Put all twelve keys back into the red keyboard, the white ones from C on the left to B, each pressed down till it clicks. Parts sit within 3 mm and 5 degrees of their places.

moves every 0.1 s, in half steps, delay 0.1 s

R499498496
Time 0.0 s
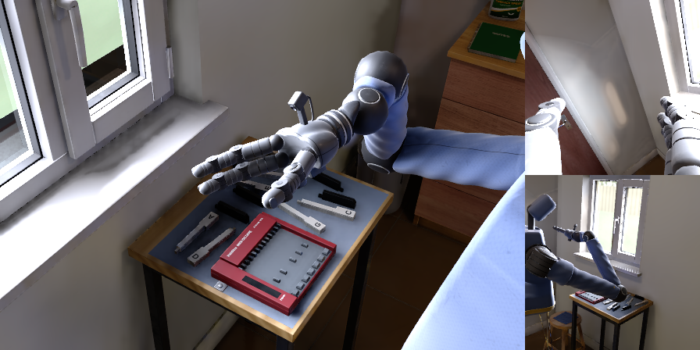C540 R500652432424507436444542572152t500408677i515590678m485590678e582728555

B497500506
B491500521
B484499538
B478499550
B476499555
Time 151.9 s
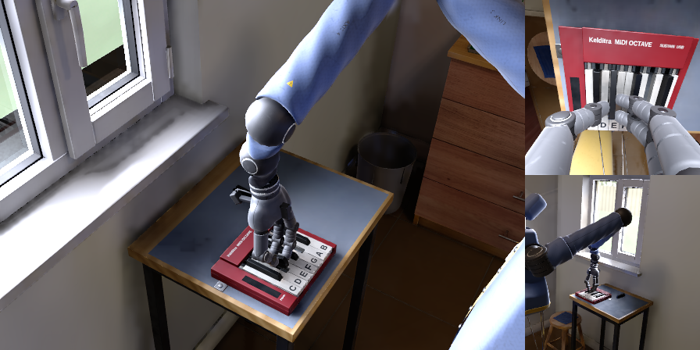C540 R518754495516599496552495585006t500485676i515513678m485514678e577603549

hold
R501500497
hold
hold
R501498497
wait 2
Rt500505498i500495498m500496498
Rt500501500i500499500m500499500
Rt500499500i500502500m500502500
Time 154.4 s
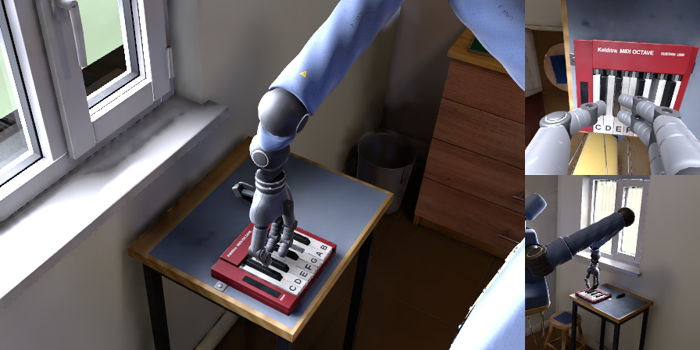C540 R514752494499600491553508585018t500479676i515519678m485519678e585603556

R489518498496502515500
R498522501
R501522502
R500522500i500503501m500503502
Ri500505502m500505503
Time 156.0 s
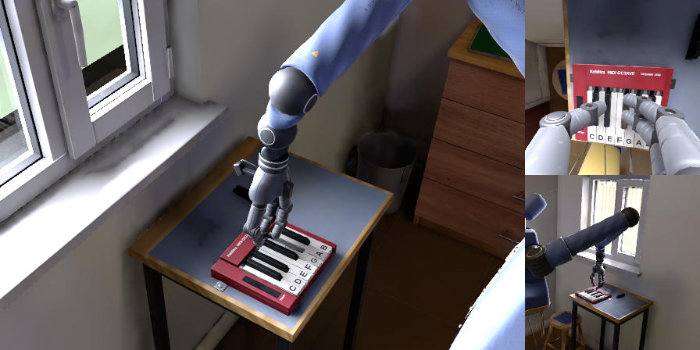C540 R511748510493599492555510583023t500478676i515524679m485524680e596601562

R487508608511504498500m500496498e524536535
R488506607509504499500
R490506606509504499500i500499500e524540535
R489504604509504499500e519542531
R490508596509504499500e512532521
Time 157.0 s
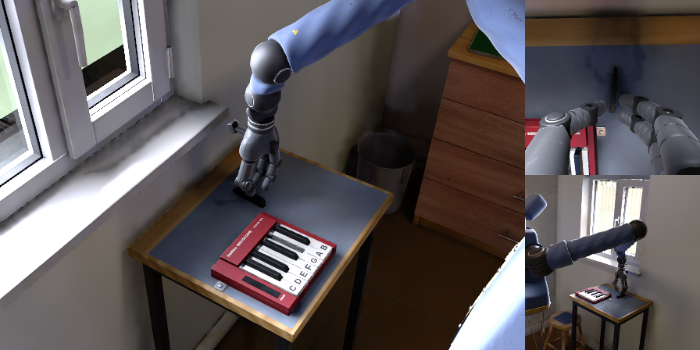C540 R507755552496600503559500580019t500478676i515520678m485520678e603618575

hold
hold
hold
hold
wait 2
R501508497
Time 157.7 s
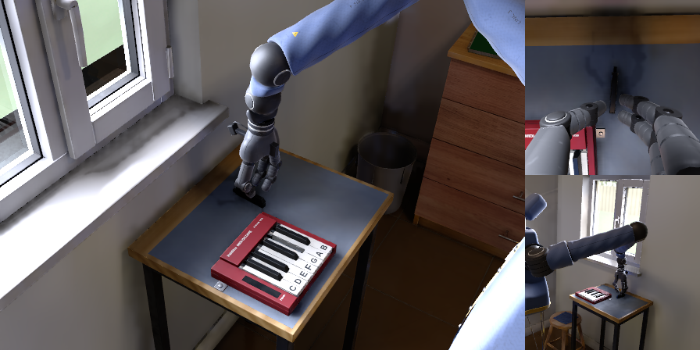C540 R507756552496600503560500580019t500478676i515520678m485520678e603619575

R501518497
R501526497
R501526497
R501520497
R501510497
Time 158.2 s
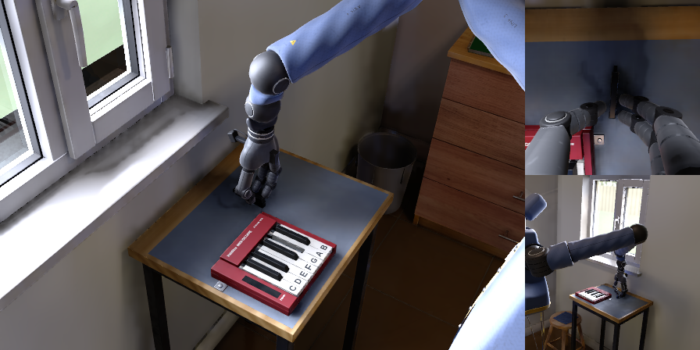C540 R507762552496600503560500580019t500478676i515520678m485520678e602623576

hold
hold
hold
Rt500505500i500495500m500495500
hold
Ri500495500m500495500
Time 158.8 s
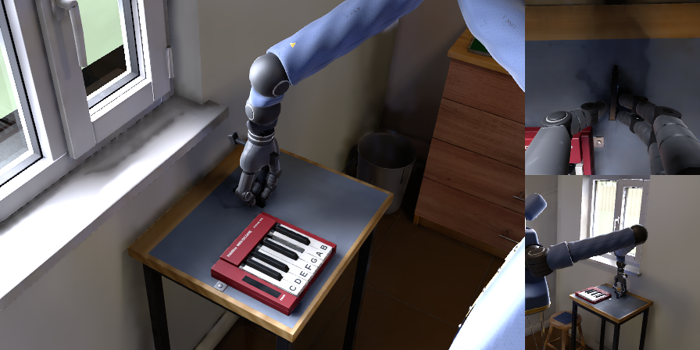C540 R507763552496600503560500580013t500482676i515517678m485517678e602624576

Rt500505500i500495500m500495500
Ri500495500m500495500
Rt500501500i500499500m500499500
Rt500504498i500497498m500496498
Rt500508496i500494497m500493497
Rt500511495i500492496m500492496
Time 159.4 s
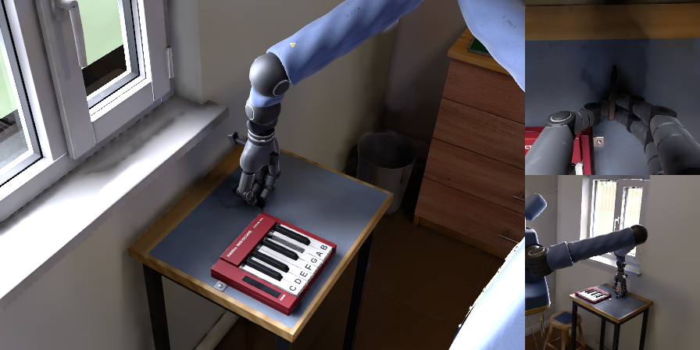C540 R507763552496600503560500580007t500484677i515514678m485514678e602624576

hold
Ri500491497m500492497
hold
hold
R501480497
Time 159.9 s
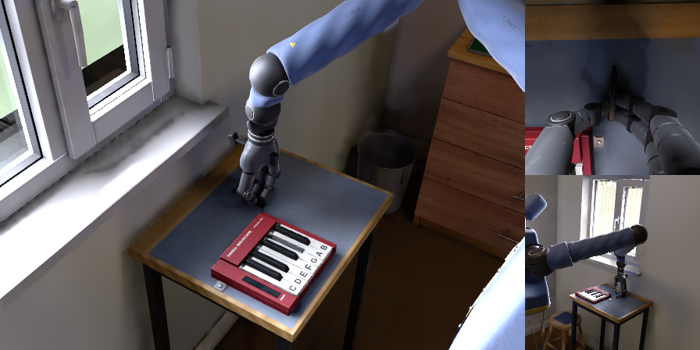C540 R507763552496600503560500580006t500485676i515514678m485514678e602624576

R502460496
R505432487
R512416472497498499500e522454493
R530438441491496497500e522466497
R545476409487496495500
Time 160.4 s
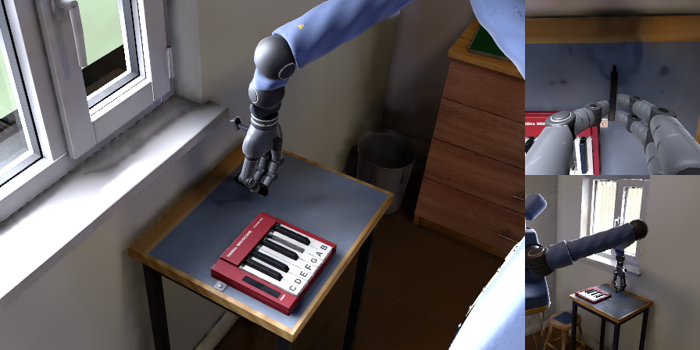C540 R510747545496600500558502581006t500485676i515514678m485514678e607614575

R552500395486496493500
R553502394486494493500
R553502396484494494500e508514509
R551502400485496496500e508514509
R542506416488496496500e503518508
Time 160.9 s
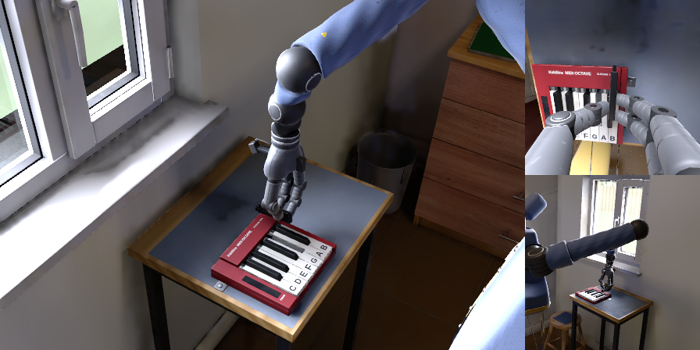C540 R524748518501599488555510583006t500485676i515514678m485514678e610616576

R531510435489496495500e498522508
R516514463e496522508
R506514484e497516507
R501508494497500499500e502510506
R501500497
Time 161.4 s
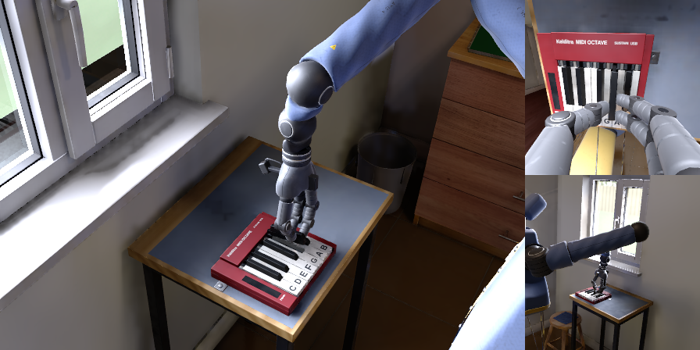C540 R529751509503599483554513583006t500485676i515514678m485514678e608619577

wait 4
R501498497
hold
hold
R498502497498502497500
R494504499494502495500
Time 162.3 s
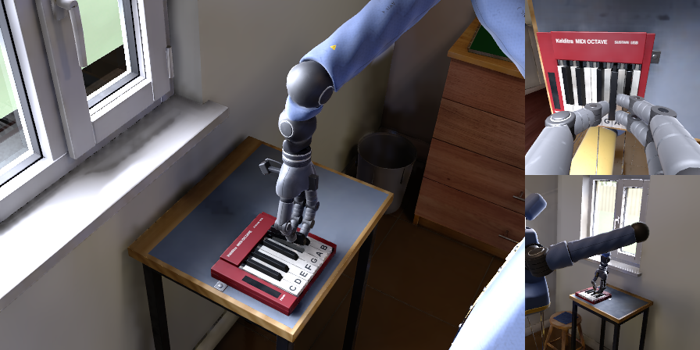C540 R528752509504598481555513582006t500485676i515514678m485514678e608620577

R496504501491502494500
R498504501492502496500
R501502502498500497500
R501500502502500496500
R499498496510498493500
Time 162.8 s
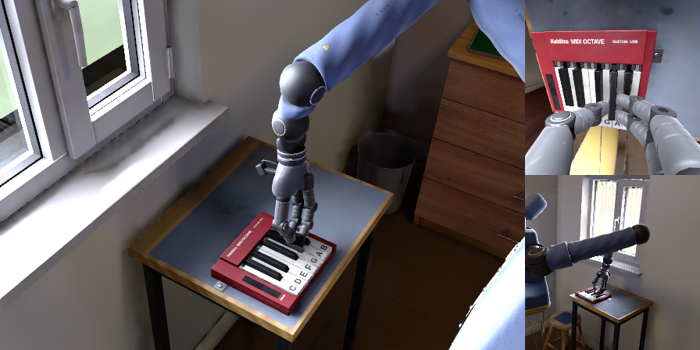C540 R528753510508597478556514582006t500485676i515513678m485514678e607622578

R496500491518496490500
R492502488521494488500
R492502488518494488500
R494500492513496491500
R498498494508498494500
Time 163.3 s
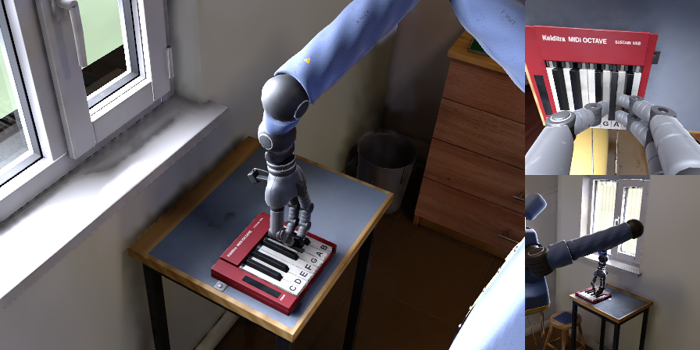C540 R527753509517598493553497585006t500485676i515514678m485514678e592616568

R501498497
hold
hold
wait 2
Rt500507497i500493497m500494497
Rt500502499i500498499m500498499
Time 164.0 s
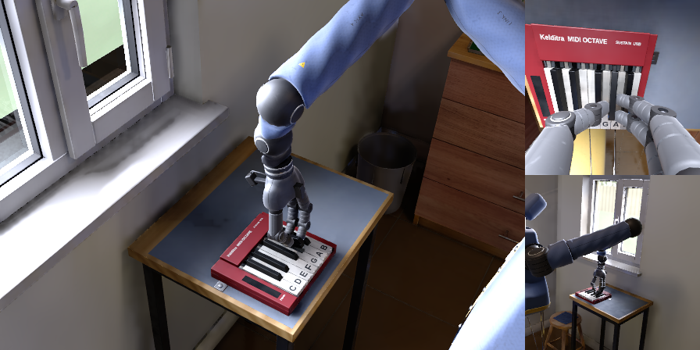C540 R527753509518598494553495585006t500485676i515514678m485514678e590616566

Rt500499500i500501500m500501500
Rt500498500i500502500m500502500
Rt500497500i500503500m500503500
Rt500497500i500504500m500504500
Ri500504500
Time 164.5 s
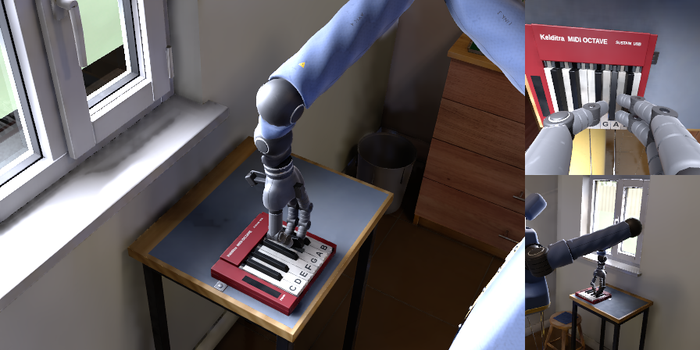C540 R527753509518598494553495585012t500481676i515516678m485516678e590616566

hold
Rt500499500
Rm500501500
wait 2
R498490497499500506500
R495484496498500511500
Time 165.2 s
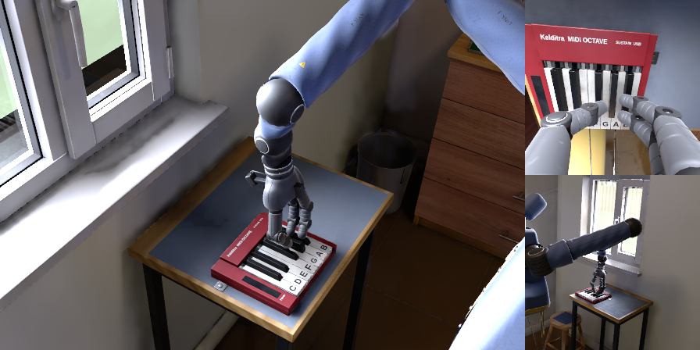C540 R527753509518598494553495585018t500479676i515520678m485520678e591616567

R491488497496500519500
R486496497496502527500
R483502497496502529500
R483506497494502526500
R492516498497502517500
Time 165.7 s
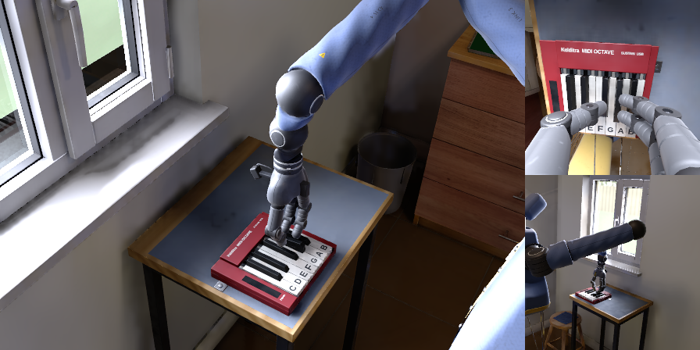C540 R522752508496599490553511584018t500479676i515520678m485520678e604619575

R500526500e511522512
R499526498
R498522497498500501500
R499510496m500499501
hold
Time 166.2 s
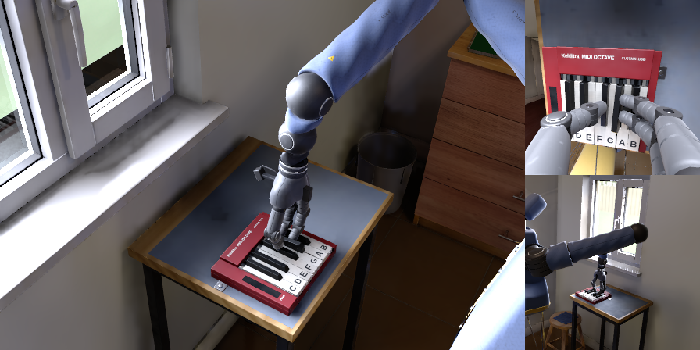C540 R522756509493599490553513584019t500479676i515521678m485521678e605621576

Ri500499500
Rm500498501
Ri500498500
R502510499
R504510502m500498501
R505512504
R505512504i500500501
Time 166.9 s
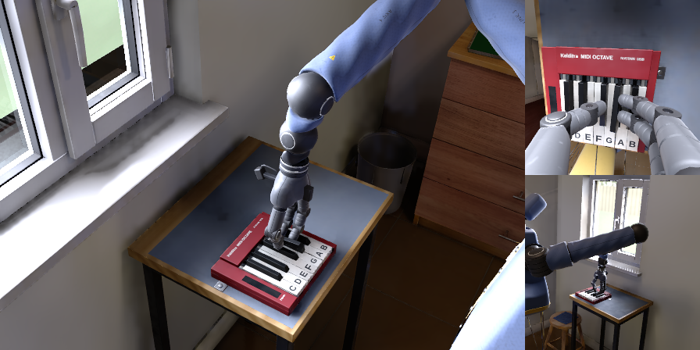C540 R523756510493599490553513584017t500478677i515518677m485518678e606622577

Rm500502502
Ri500503501
Rt500503500m500504502
Rt500504499i500505501m500505502
R502512499i500505502m500506503
R499518496t500505499i500506502m500506502
R497522492m500507502
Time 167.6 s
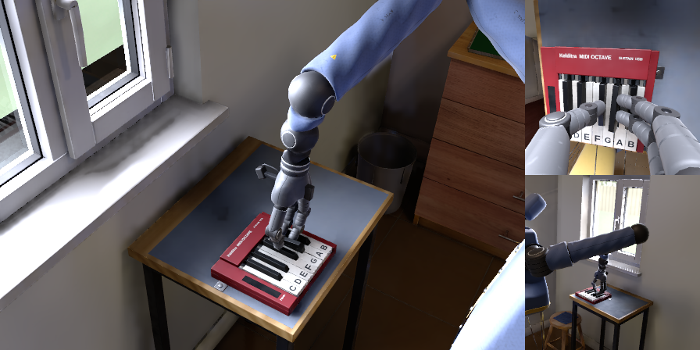C540 R523756510492599489553513584017t500477677i515517677m485517678e606622577

R497524492t500505499i500507502m500507502
Rm500506503
Rm500506503
Ri500505502
Rt500502500
